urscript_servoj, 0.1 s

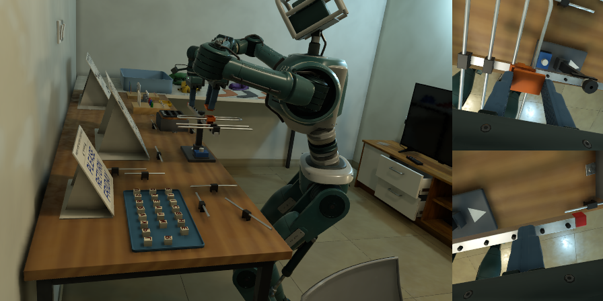R joints 118 50 -120 100 105 -80 23, 468 -268 176, 0 -1 -100, 36 -93 1, 0. L joints 103 24 -83 117 98 -93 116, 360 26 240, 14 -6 -99, 38 -92 11, 39. Torso joints 352. Base. Camera 215 1417 509, 5 -95 -30, -99 -8 11
servoj([2.0517, 0.8792, -2.0968, 1.7540, 1.8330, -1.3909, 0.4055]) # right
rq_move(255) # right
servoj([1.7899, 0.4173, -1.4496, 2.0358, 1.7035, -1.6155, 2.0305]) # left
rq_move(166) # left
set_torso([0.352])
set_base([0.000, 0.000, 0.0000])

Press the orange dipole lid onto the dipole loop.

servoj([2.0504, 0.8782, -2.0975, 1.7539, 1.8337, -1.3904, 0.4054]) # right
rq_move(254) # right
servoj([1.7878, 0.4302, -1.4430, 2.0575, 1.7075, -1.6157, 2.0139]) # left
rq_move(255) # left
